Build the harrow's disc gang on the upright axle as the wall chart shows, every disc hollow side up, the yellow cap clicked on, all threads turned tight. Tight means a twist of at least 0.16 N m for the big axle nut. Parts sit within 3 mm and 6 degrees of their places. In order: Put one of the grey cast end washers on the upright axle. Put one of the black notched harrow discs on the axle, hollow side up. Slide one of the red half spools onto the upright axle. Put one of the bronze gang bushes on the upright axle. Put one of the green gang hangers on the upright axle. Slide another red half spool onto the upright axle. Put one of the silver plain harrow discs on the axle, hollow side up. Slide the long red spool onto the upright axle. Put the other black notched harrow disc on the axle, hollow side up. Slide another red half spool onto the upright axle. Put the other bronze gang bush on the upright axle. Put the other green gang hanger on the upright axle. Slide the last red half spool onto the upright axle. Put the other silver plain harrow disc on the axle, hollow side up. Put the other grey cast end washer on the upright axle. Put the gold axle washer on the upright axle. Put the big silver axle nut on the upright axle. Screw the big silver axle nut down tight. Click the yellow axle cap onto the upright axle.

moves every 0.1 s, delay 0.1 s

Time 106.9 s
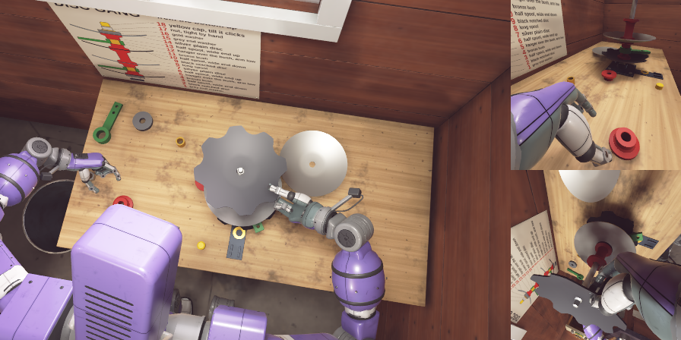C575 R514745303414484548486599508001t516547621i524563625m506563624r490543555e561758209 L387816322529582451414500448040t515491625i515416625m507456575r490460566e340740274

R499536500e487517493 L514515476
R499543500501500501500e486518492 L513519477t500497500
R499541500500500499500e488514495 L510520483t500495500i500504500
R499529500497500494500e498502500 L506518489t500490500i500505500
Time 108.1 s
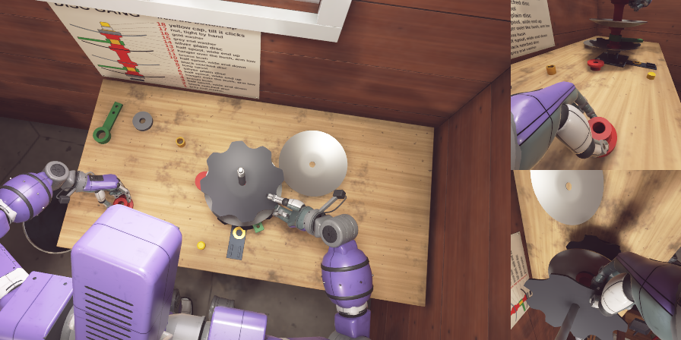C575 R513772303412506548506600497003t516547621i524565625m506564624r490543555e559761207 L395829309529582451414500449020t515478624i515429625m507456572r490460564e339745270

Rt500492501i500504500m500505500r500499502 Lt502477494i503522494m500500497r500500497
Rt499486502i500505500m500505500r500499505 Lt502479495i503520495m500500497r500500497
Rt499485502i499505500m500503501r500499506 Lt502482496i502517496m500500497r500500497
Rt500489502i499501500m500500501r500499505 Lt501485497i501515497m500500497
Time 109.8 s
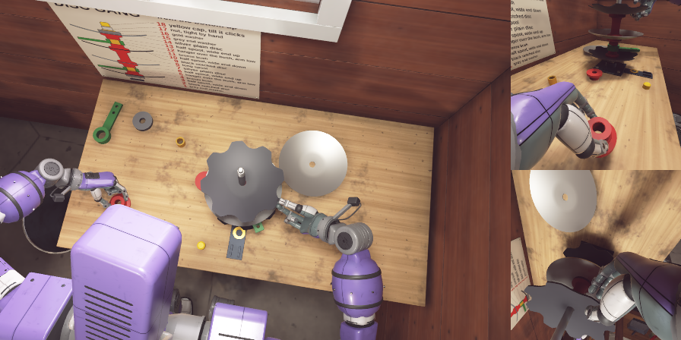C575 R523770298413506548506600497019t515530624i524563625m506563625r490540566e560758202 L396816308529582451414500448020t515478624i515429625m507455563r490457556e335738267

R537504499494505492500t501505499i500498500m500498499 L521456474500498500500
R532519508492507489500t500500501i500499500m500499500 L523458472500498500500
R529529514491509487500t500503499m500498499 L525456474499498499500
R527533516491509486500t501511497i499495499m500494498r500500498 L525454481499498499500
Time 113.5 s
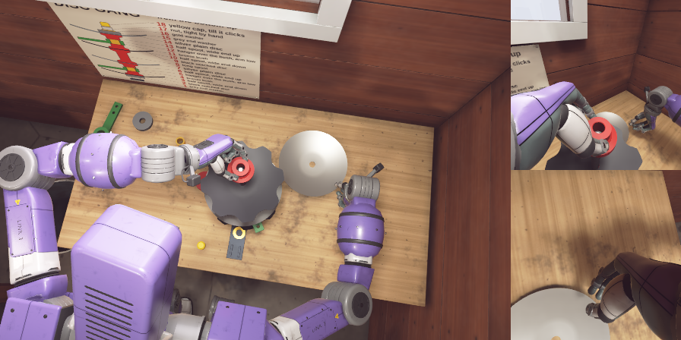C575 R570815318462576553544565438014t515533624i524561625m506562625r490540566e558757236 L494740315551582473452501412020t516477625i514429625m507455563r490457556e382711305

L500525500e497514500
L500533500e499520500
R500500500499500499500 L500540500e500523500
L500540500t501475493e499525499
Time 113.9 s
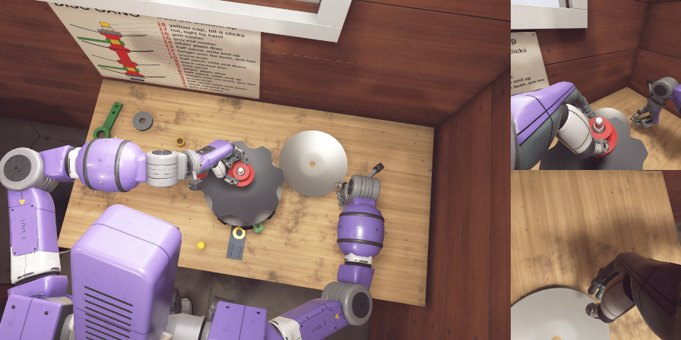C575 R570815318462576553544565438014t515533624i524561625m506562625r490540566e558757236 L494752315551582473452501412020t516477625i514429625m507455563r490457556e381717305

R500499500500500500500 L500534499e499522498
L499526500e499516498
L499518500e498512498
L500512500e500508499
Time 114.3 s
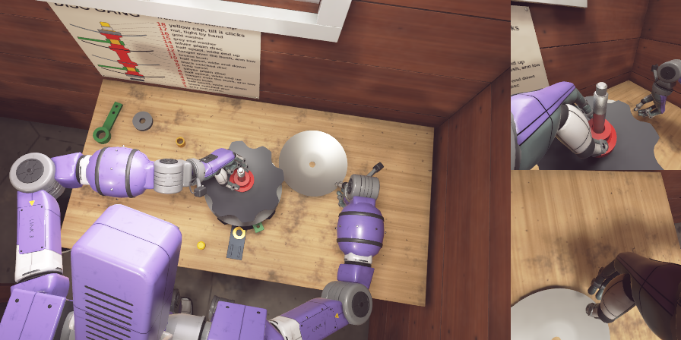C575 R570815318463577552545564438014t515533624i524561625m506562625r490540566e558757236 L493768315551582473452501413020t514477624i514429625m507455563r490457556e381728304

L500508500t501487497i502513497e499505499
L500504500t501500500i500501500e500502500
L500500500t500501500i500499500e499500500
R500500500 Lt500501500i500498500e499500500
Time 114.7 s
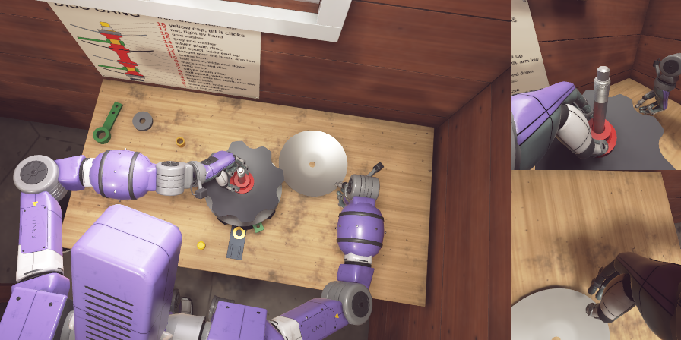C575 R570815318463577552545564438014t515533624i524561625m506562625r490540566e558757236 L494771315551582473452501412022t515479625i514428625m507455563r490457556e381729304

Lt500501500i500498500
Lt500502500i500498500
Lt500509500i500493500m500501504r500502504
Lt501511500i501490500m500502507r500501505
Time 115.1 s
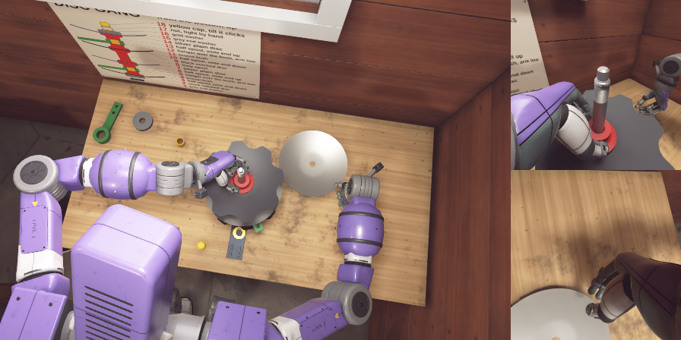C575 R570815318463577552545564438014t515533624i524561625m506562625r490540566e558757236 L494771315551582473452501412025t514481625i514425626m507455563r490457556e381729304

Lm500501509r500501505
Lr500501506
Lt500501500m500499504
L495495502m500500503r500501504
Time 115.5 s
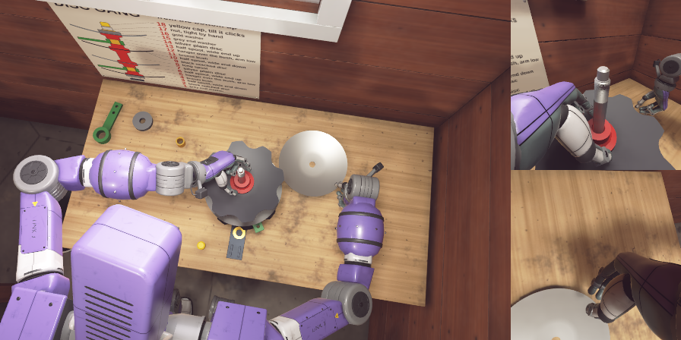C575 R570815318463577552545564438014t515533624i524561625m506562625r490540566e558757236 L494771315551582473452501412040t515491625i515416626m507457572r490459564e381729304

L489489506t500497500i500501500r500501502
L481482510t500496500i500504500
L473477514e475480494
L465480519500498500500t500497500i500505500e468482490
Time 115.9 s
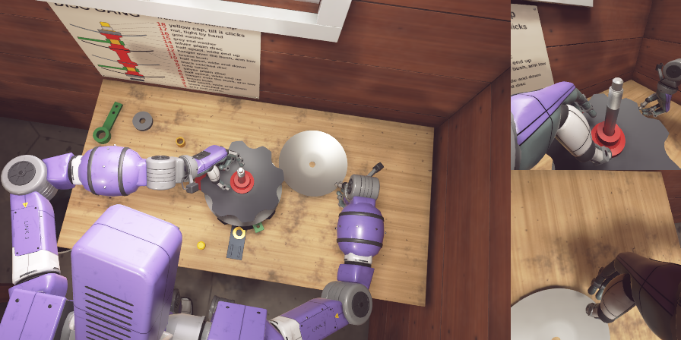C575 R570815318463577552545564438014t515533624i524561625m506562625r490540566e558757236 L486764319551582473452502412035t515488625i515419626m507457574r490460566e374724302

L459490523500494500500t500497500i500504500e467489487
L456502525500489500500t500500499i500502500e466498484
L458513524500484500500t500494499i500507499m500500499r500500499e471506484
L460520523500482500500t500499500i500501500m499500500r500500501
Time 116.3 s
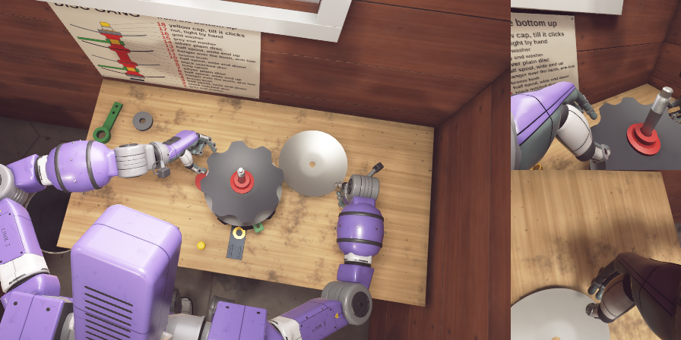C575 R570815318463577552545564438014t515533624i524561625m506562625r490540566e558757236 L468764330555582482466502406030t515485624i515423625m507457574r490460566e360722296

L461525524499482500500
L463529522499483500500i500497500r500500501
L464534521500483501500
L467537520500483501500
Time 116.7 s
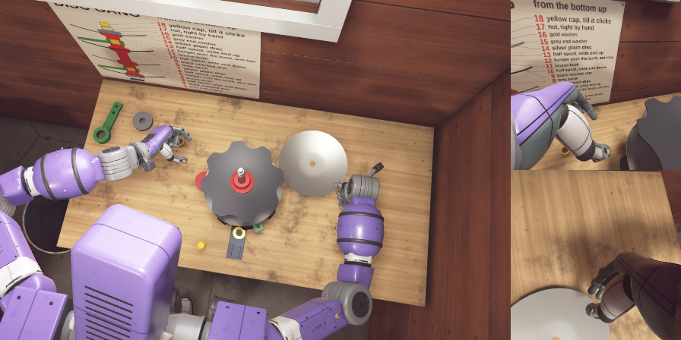C575 R570815318463577552545564438014t515533624i524561625m506562625r490540566e558757236 L453774339558581494489501401030t515485624i515423625m506457574r490460566e353727291

L470539519500484500500e494518490
L472541517500486500500e496517491
L472542517500487500500e498521491
L473544516500487500500e501522493
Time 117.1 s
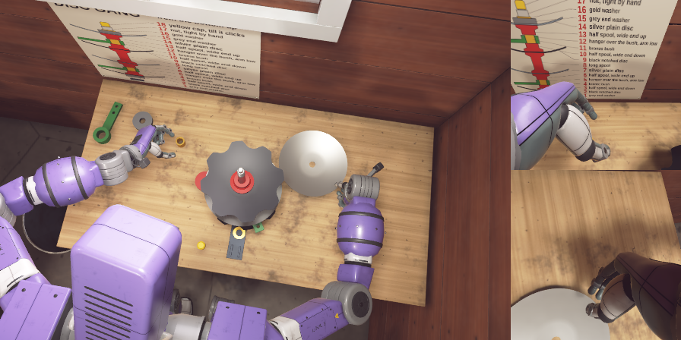C575 R570815318463577552545564438014t515533624i524561625m506562625r490540566e558757236 L439792347557582507512500401030t515485625i515422625m506457574r490460566e349735286

L475543515500487500500e503521494
L477540514500488501500e505520495
L480533512500490501500e505517496
L485526509500492500500e505513497
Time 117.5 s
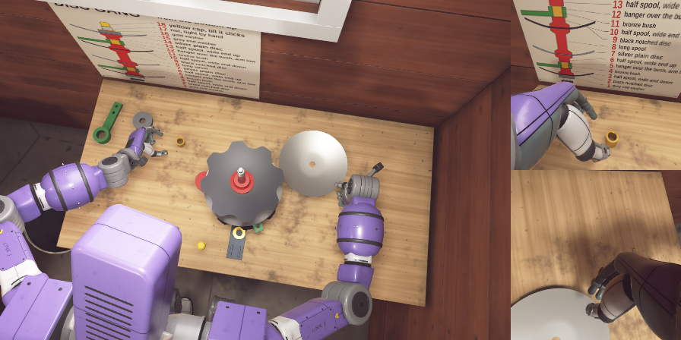C575 R570815318463577552545564438014t515533624i524561625m506562625r490540566e558757236 L428810354555582517529500404030t515485625i515422625m506457574r490460566e350745283

L490517506501495500500
L495508503
L498503501500499500500
hold
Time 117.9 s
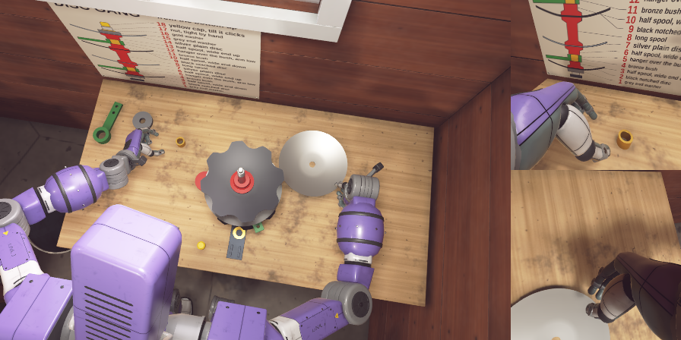C575 R570815318463577552545564438014t515533624i524561625m506562625r490540566e558757236 L425816357554582521535501406030t515485625i515422625m506457574r490460566e352749282

hold
L508504503
L517509506t500496500i500502500
L524513508t500495500i500504500
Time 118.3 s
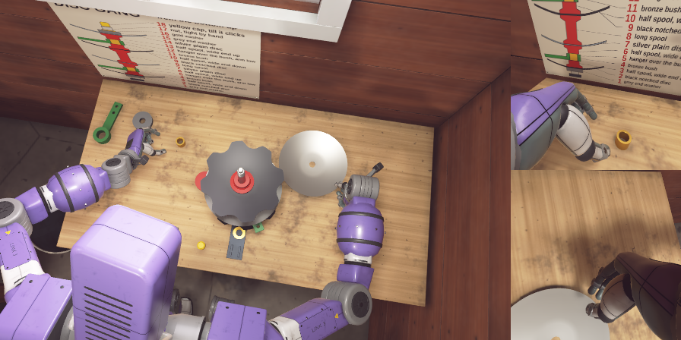C575 R570815318463577552545564438014t515533624i524561625m506562625r490540566e558757236 L428818358554582521536500407029t515484625i515422625m506457574r490460566e355751283

L527515510500499501500t500495500i500504500
L523518509i500502500
L516519506500500500500t500493499i500506500m501500498r500500498
L510518503t500496500i500504500m500499500r500500499e516509504
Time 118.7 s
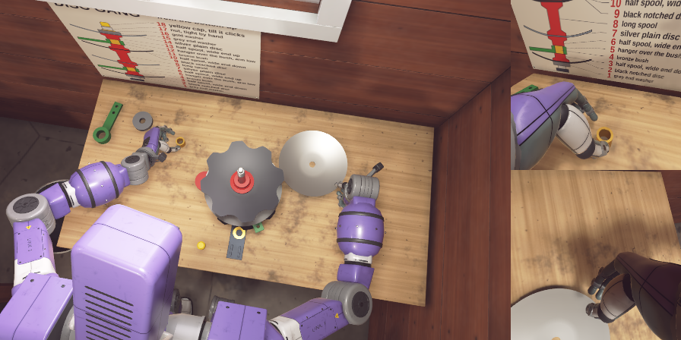C575 R570815318463577552545564438014t515533624i524561625m506562625r490540566e558757236 L438826362553582520536500407022t515479624i515426625m506457574r490460566e366757287

L506515502t500496500i500504500
L503509501t500497500i500504500r500500501
Lt500496500m500500501
L500500500t500496500i500504500
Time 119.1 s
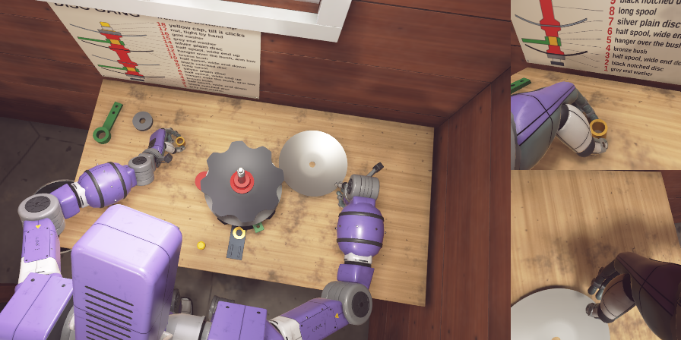C575 R570815318463577552545564438014t515533624i524561625m506562625r490540566e558757236 L439830362553582521536500407015t515474624i515431625m506456574r490460566e369759287

Lt500501500i500504500
Lt500496499i500505499r500500499
Lt501489497i501510497m500500497r500500497
Lt501483496i502514496
Lt501484496m500500497r500500497
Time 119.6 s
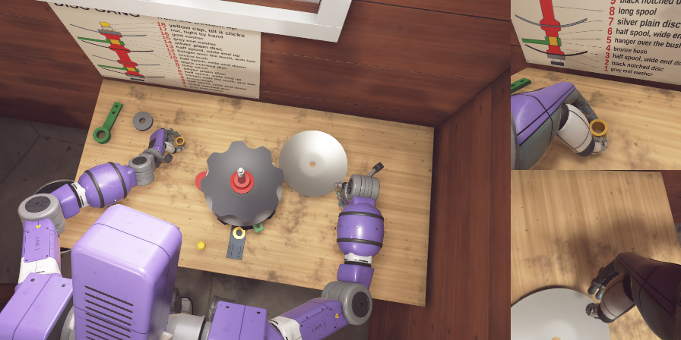C575 R570815318463577552545564438014t515533624i524561625m506562625r490540566e558757236 L439830362553582521536500407013t515473624i515434625m506456572r490460564e369759287

L500498500t501484496i502514496m500500497r500500497
L500491500m500500497
L500481500m500500497r500500497
L502469499500501500500m500500497r500500497
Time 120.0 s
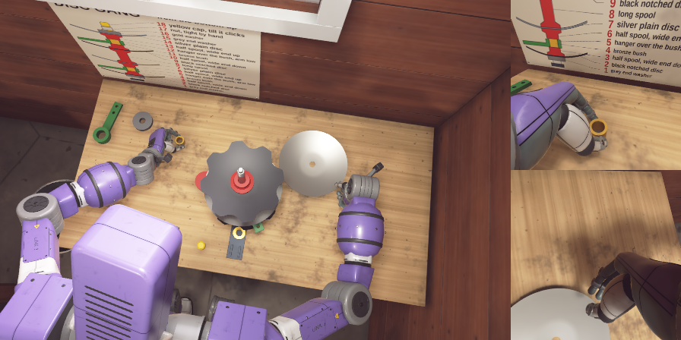C575 R570815318463577552545564438014t515533624i524561625m506562625r490540566e558757236 L439826362553582521536500407012t515472624i516433625m506456569r490460561e367757288

L503460498500502500500e487478506
L507453494500504500500m500500497r500499498e486473507
L511451491500507500500e487474507
L514449488500509500500m500500497r500499498e489474506
